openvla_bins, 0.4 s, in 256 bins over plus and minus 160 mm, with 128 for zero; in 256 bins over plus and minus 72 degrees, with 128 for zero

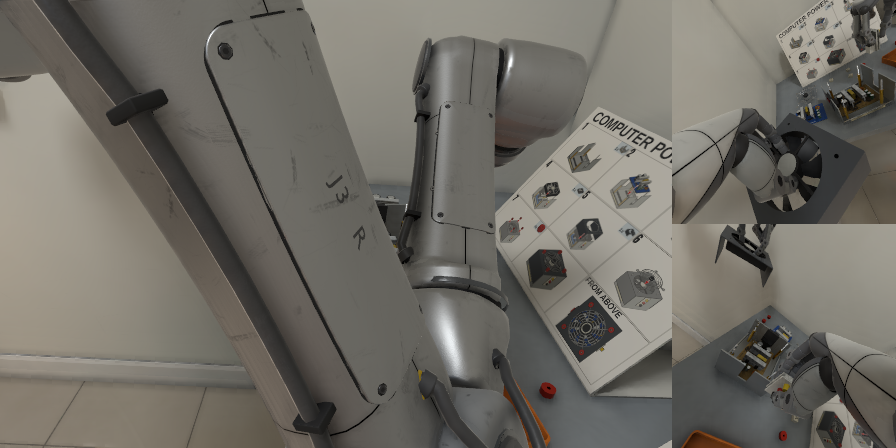R 142 -3 584, -6 86 50, -6 -51 86, 13, tips 16 36 134, 26 65 135, 7 65 135, -11 46 61. L -149 -212 800, -7 86 50, -96 8 -28, 22, tips 14 -24 134, 19 -76 135, 7 -49 67, -11 -47 60. Base. Camera 438, 7 -86 -50

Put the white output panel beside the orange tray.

195 152 101 128 128 128 0 128 128 128 128 128 128 128 128 128 128 128 128 128 128 128 128 128 128 15 128 128 127 128 128 128 128 128 128 128 128 128 128 128 128
